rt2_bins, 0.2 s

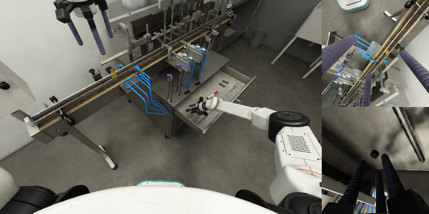R 713 -216 640, 34 49 -80, -46 -66 -60, 45. L 593 244 1251, 0 0 -100, 0 100 0, 116. Camera 129 1 1512, 57 1 -82, 2 -100 0

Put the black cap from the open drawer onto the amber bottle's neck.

0 128 128 128 128 128 128 157 128 128 128 128 128 128 0
